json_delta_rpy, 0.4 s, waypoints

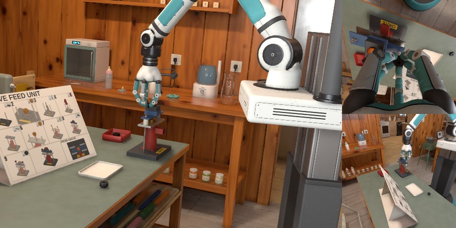R 505 -260 227, 0 0 -100, 78 62 0, 22, tips 0 -20 146, 18 -6 146, 12 15 146, -11 15 145, -18 -7 146. Camera 313 1421 565, 6 -97 -22, -99 -7 8

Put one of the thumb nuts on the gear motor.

{"arm": {"position": {"x": 0.6, "y": 1.2, "z": -7.1}, "rotation": {"roll": -0.1, "pitch": 0.0, "yaw": 0.0}, "grip": 0.05, "thumb": {"thumb_x": 0.0, "thumb_y": 14.8, "thumb_z": -8.8}, "index": {"index_x": -19.0, "index_y": 7.8, "index_z": -12.8}, "middle": {"middle_x": -10.5, "middle_y": -16.8, "middle_z": -11.9}, "ring": {"ring_x": 11.5, "ring_y": -15.9, "ring_z": -11.2}, "little": {"little_x": 19.9, "little_y": 3.2, "little_z": -12.0}}}
